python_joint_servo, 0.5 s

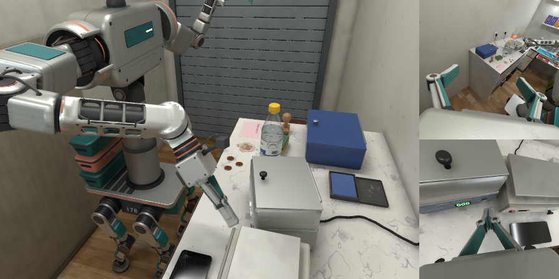R joints 103 77 -117 110 -148 65 19, 606 -546 971, 59 -22 -77, 10 -93 34, 0. L joints 16 63 49 106 -105 127 -66, 393 489 1318, 56 -74 -39, -79 -61 1, 144. Torso joints 333. Camera 718 -1023 1481, -27 82 -51, 96 29 -3
right.servo_j([1.795, 1.342, -2.040, 1.920, -2.581, 1.141, 0.328])
right.gripper.move(0.000)
left.servo_j([0.275, 1.105, 0.862, 1.849, -1.824, 2.210, -1.149])
left.gripper.move(0.144)
torso.move(0.333)

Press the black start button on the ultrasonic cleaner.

right.servo_j([1.798, 1.293, -2.097, 1.844, -2.536, 1.020, 0.263])
left.servo_j([0.277, 1.107, 0.861, 1.847, -1.823, 2.209, -1.149])
